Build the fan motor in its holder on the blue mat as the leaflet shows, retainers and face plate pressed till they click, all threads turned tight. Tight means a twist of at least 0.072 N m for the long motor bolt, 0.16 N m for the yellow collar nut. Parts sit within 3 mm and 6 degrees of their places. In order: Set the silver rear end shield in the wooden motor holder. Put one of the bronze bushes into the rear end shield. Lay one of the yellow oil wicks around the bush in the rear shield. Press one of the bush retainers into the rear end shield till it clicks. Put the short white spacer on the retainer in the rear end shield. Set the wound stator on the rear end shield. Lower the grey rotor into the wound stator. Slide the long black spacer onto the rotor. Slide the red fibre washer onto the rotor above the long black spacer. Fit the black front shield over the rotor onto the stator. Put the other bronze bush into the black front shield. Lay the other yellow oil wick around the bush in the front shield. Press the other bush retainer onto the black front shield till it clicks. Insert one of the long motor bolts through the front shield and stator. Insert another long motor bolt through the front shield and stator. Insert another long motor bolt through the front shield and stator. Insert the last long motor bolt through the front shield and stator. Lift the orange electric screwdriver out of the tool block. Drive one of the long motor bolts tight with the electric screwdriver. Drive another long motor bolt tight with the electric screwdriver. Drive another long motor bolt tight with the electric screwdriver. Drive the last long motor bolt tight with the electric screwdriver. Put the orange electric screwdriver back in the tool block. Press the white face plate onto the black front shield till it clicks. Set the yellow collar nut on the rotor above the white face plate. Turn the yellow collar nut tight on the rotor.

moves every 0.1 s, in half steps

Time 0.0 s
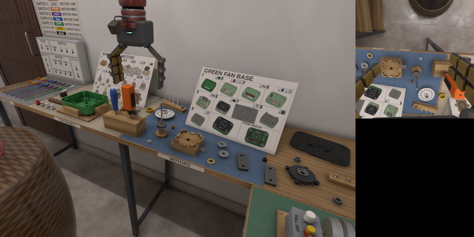C529 R471548391500600500406500534132e409415334

R497498499500500500470
R483500506
R462504519500498500500
R433508534500496500500
R412512546500494500500
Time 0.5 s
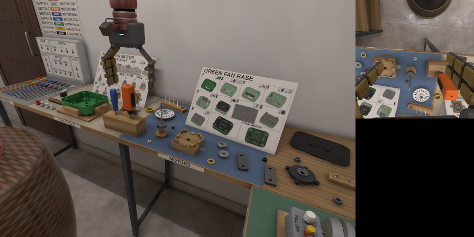C529 R462550396500600499405501532120e407415335

R400516554502494499500
R396518555503494501500
R396518555501494502500
R396516555501492502500
R396518555501492504500
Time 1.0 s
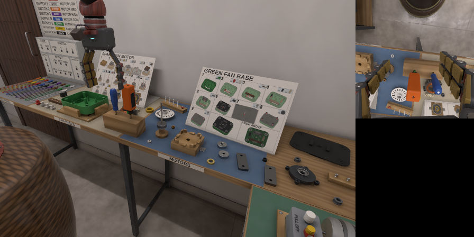C529 R438555409502600499404502527102e401416339

R396518555503494503500
R397518557503494503500
R397516557503494503500
R398516554501494504500
R398518554501492504500
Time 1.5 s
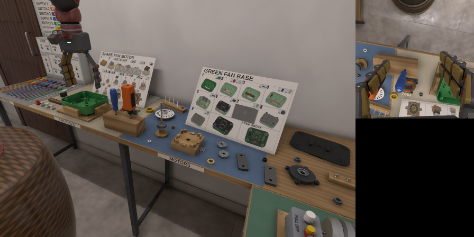C529 R409560425501600499402502522102e396418349

R399518556501492504500
R399518556501494502500
R399516556501494502500
R398516554503494503500
R398516554503494503500
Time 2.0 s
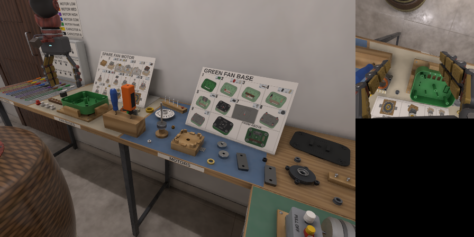C529 R383565440501600499401501516102e388423362

R399516556501494504500
R399518556501492504500
R397518559503492503500
R397516557503494501500
R399516556501494502500
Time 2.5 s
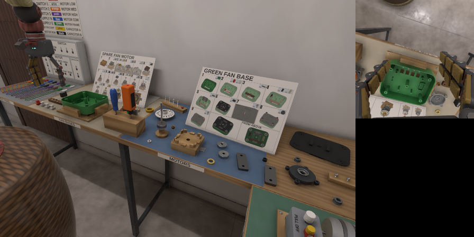C529 R356570454501600499401502511102e376431375

R399516556501494502500
R399516556501494504500
R405514552503494503500
R418514546503494503500
R434508536
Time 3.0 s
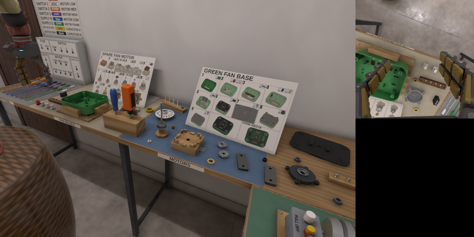C529 R333575468501600500400501505102e363442387

R452506526501496502500
R471502516
hold
hold
hold
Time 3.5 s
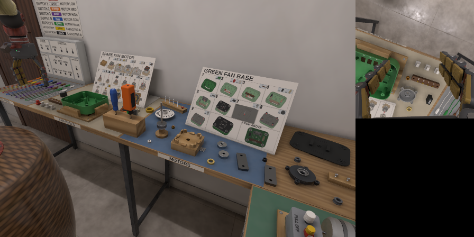C529 R327576471500600499400500504102e359446390

hold
hold
hold
R501494497
hold
hold
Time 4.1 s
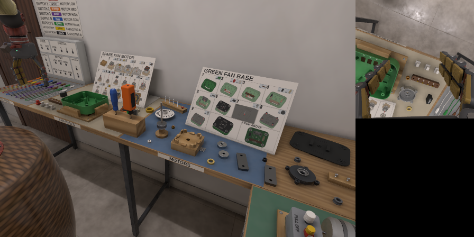C529 R327576471500600500400500504102e359446390

hold
hold
B502500500
B507500500
B514499500
B520499500
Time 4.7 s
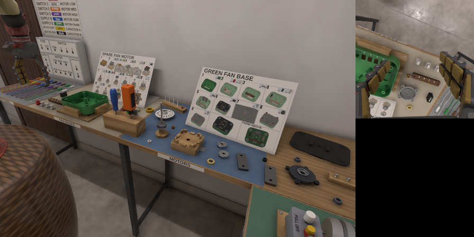C529 R328576473500600500400500504102e360446392

B527499500
B532499500
B536498501
R501494496 B539498501
B541498501
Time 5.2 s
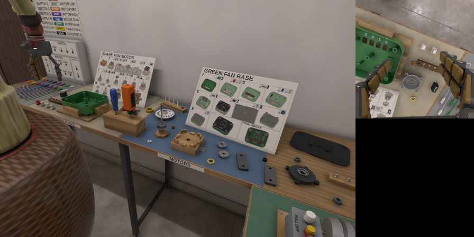C529 R335576490500600500400500504102e366446407

B541498500
B539498500
B536498500
B532499500
B526499500
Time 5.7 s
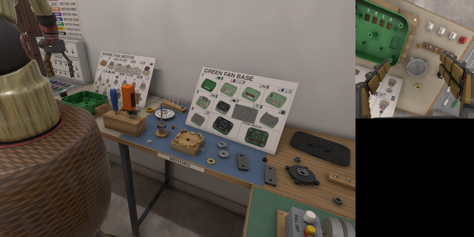C529 R341576506500600500400500504102e373446424

B520499500
B514499500
hold
hold
hold
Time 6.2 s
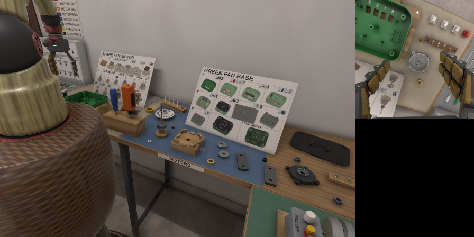C529 R343576511500600500400500504102e376446430

hold
hold
hold
hold
hold
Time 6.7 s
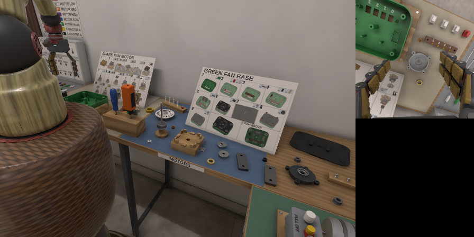C529 R344576511500600500400500504102e376446430

hold
R499506504500486500500
R499516511500472500500
R499524515500464500500
R499522515500462500500
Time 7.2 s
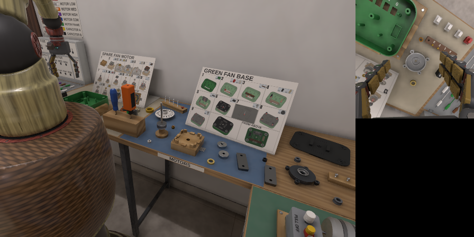C529 R343580514500600499401500485102e375449433

R499520515503462501500
R499518515503464501500
R498518513503464501500
R498520513500464500500
R497520516500464500500
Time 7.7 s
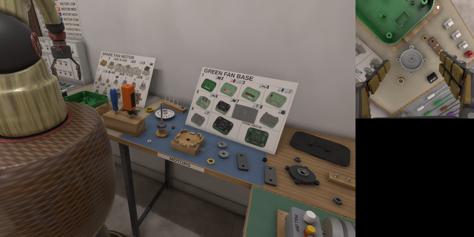C529 R342585518500600500410500457102e374454437

R497520516500464500500
R499522515503462501500
R498520513503462501500
R498520513502464499500
R499520515502464499500
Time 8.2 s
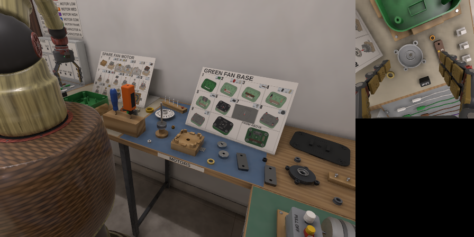C529 R341592523501600500431500428102e372460441

R499522515500464500500
R499520515501464502500
R498520513501464502500
R497518511503468501500
R498510507502480499500
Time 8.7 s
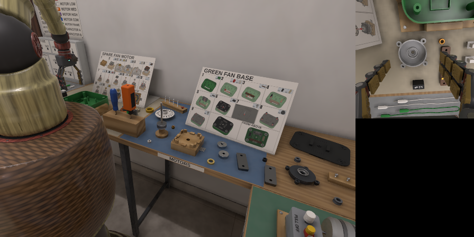C529 R341598527500600500456500410102e371467445

R501500502
R501496497500498500500
hold
hold
hold
R502516499
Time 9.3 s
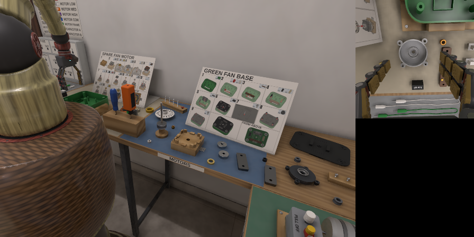C529 R341598527500600500458500409102e371468446

R503536501500496500500
R504558501500494500500
R503560503503494501500
R502554499
R501538497
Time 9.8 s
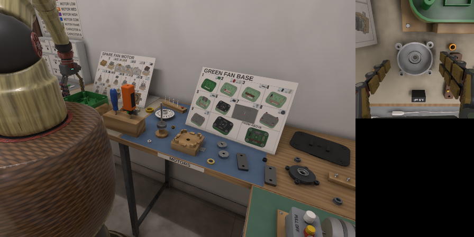C529 R341610528500600500461500408102e370477449

R501520496
R501508497
R502500499
hold
hold
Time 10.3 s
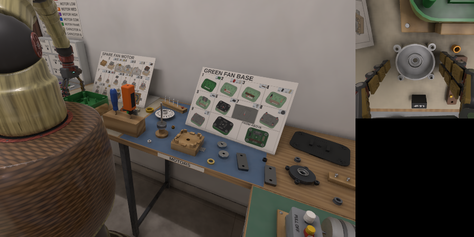C529 R341615528500600501461501408102e370479450

R501496496500500500470
hold
hold
R501494497
hold
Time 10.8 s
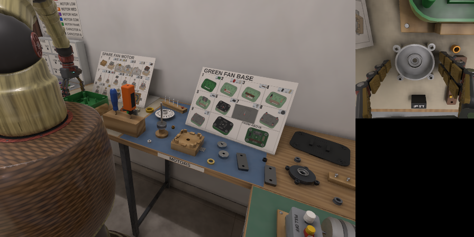C529 R341615528500600501461500408096e370479450

hold
hold
hold
hold
hold
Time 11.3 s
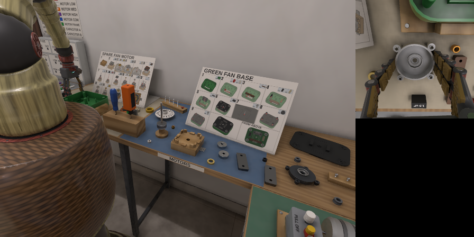C529 R341615528500600501461500408078e370479450

hold
R501496497500500500490
hold
hold
hold
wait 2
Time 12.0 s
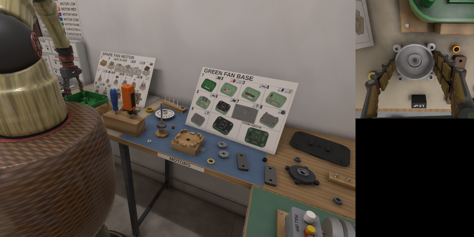C529 R341615528500600501461500408078e370479450

R501470497
R503440497500502500500
R509402495500510500500
R519388487500518500500
R538386481500524500500
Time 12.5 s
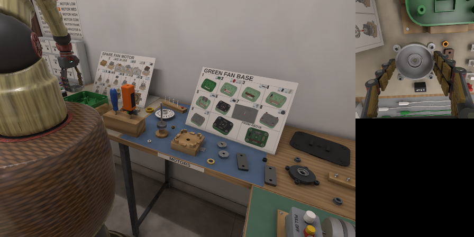C529 R343597527500600501453501412078e372467446

R558400472498524501500
R581426463498524501500
R597450456497524499500
R608474450497524499500
R610490449497524499500
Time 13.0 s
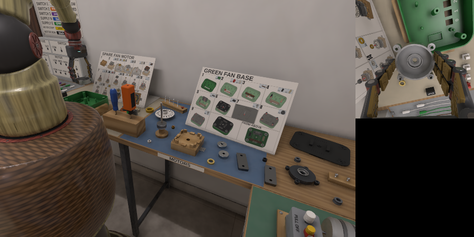C529 R365583517499600501436500423078e384450436

R612502449499524498500
R610504449499524498500
R610502449499524498500
R609502447499524498500
R609504447499524498500
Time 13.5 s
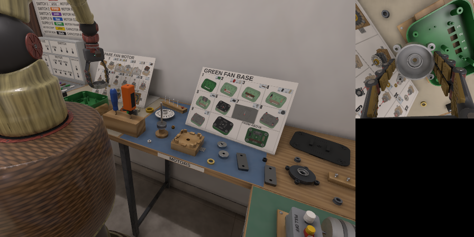C529 R390585506500600501422500437078e398442429

R610504449500524500500
R610504451500524500500
R610504449497524499500
R610504449499524498500
R610502449499524498500
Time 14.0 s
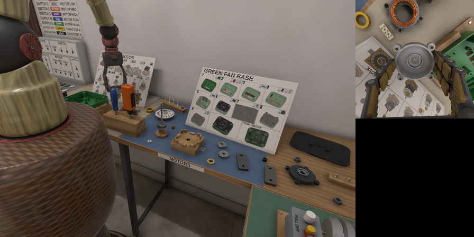C529 R421587493499600501410500457078e412439424

R609504447499524498500
R610504449499524498500
R610504449499524498500
R610504449499524498500
R608504450499524498500
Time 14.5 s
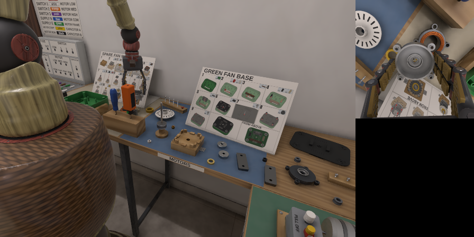C529 R449589481499600501403499477078e426437418

R610504451499522498500
R610504451499522498500
R610504451499524498500
R610504449499524498500
R610504449499524498500
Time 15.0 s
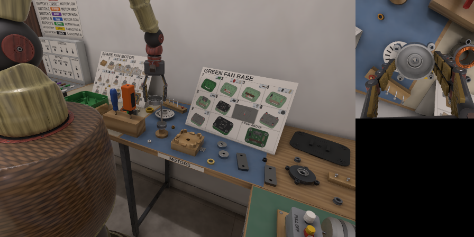C529 R476591468499600501400499497078e440439414

R606504444499524498500
R602504439499524498500
R595502429499524498500
R588504421499524498500
R578504411499524498500
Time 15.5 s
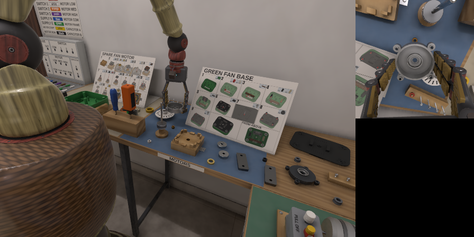C529 R501593451499600501402499518078e454440406

R570504406497524499500
R559502398497524499500
R551502397497524499500
R538502403499520496500
R530500417499518498500
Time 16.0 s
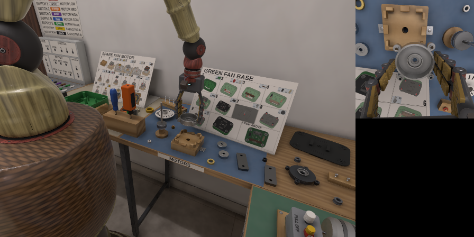C529 R515595426500600501407499537078e462440394

R519500437497514499500
R515498455497510499500
R505498477
R501496491
hold
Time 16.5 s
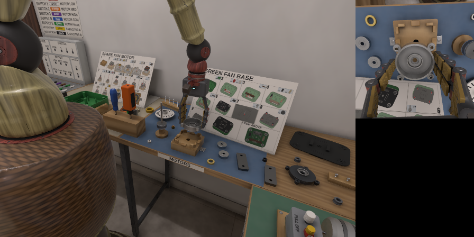C529 R518595418500600500410500543078e464440389

hold
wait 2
R496496499
R494496500
hold
hold
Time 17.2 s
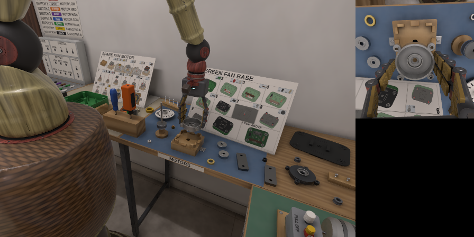C529 R517595419500600500410500543078e464440389

hold
R491502486
R486508475500502500500
R479518467
R482520470500502500500
R487524479
